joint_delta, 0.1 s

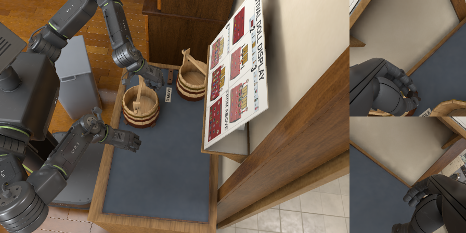R joints 137 39 -125 138 66 -62 108, 434 -91 237, 10 12 -99, 99 -1 10, 40, tips 13 13 105, 18 65 105, 4 65 106, -11 66 102, -23 67 92. L joints 130 41 -116 119 79 -71 77, 500 138 265, 0 7 -100, -100 -1 0, 8, tips 13 -29 104, 20 -49 105, 6 -50 105, -8 -35 51, -18 -34 46. Torso joints 619. Base. Camera 571 -463 1183, 2 46 -89, 99 8 6

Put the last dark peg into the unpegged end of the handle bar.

R501500501500502500499499t500500500i500500500m500500500r500500500l500500500 L479425529502506531502492t501497499i500503499m500502499r500500500l500500500 B500500500
